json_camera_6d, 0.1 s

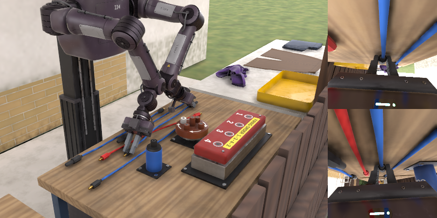R -131 154 1245, -32 89 -34, 91 18 -38, 17. L 134 -23 1636, 48 37 80, -77 -27 58, 20. Base. Camera 1534, 1 -91 -42
{"right": {"position": [-0.131, 0.154, 1.245], "rotation": [0.277, 0.424, 0.862, 0.907, 0.179, -0.380], "gripper": 0.017}, "left": {"position": [0.134, -0.023, 1.636], "rotation": [-0.429, 0.891, -0.152, -0.768, -0.271, 0.580], "gripper": 0.020}, "base": [0.000, 0.000, 0.000]}

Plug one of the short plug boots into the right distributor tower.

{"right": {"position": [-0.130, 0.154, 1.244], "rotation": [0.286, 0.419, 0.862, 0.906, 0.176, -0.386], "gripper": 0.000}, "left": {"position": [0.134, -0.023, 1.636], "rotation": [-0.431, 0.887, -0.162, -0.771, -0.269, 0.577], "gripper": 0.000}, "base": [0.000, 0.000, 0.000]}
